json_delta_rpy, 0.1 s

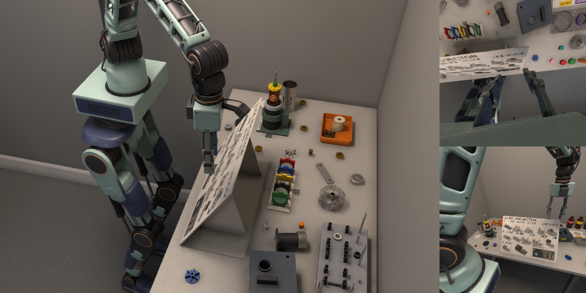R 423 -326 325, 1 0 -100, 19 -98 0, 56. Base. Camera 697 -1123 1109, -22 71 -66, 95 30 0

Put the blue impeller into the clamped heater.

{"arm": {"position": {"x": -2.5, "y": -24.0, "z": -2.2}, "rotation": {"roll": 0.2, "pitch": 0.1, "yaw": -0.6}}}
